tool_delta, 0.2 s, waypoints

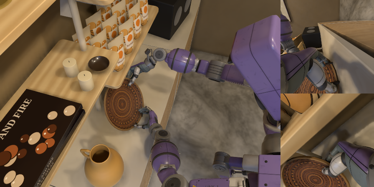R -64 931 785, -45 39 -81, -66 46 59, 5, tips 15 32 125, 21 52 126, 4 53 126, -12 51 122. L -4 1046 643, -78 49 40, -42 7 -90, 67, tips 15 -3 124, 21 -87 125, 4 -84 125, -12 -80 122. Camera 1074, 0 79 61, 100 0 0

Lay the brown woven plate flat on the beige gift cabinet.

R500500500500500500495t502525490i499485493m500496496r500496500 L500500500500500500485t500496500i500504500m500500500r500500500
